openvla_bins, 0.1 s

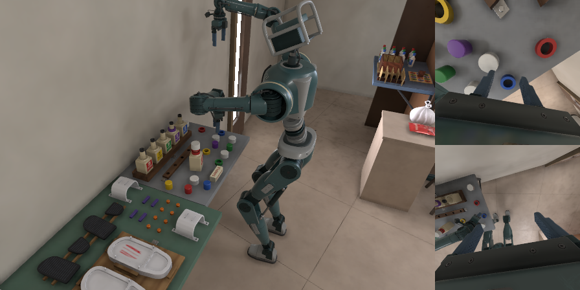R 9 -599 1738, -1 81 58, 42 -52 74, 110. L -7 -101 1739, -2 81 58, -23 -57 79, 54. Base. Camera 985, 1 -81 -58

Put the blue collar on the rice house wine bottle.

128 128 128 128 128 128 255 133 128 131 128 128 128 126 128 128 128
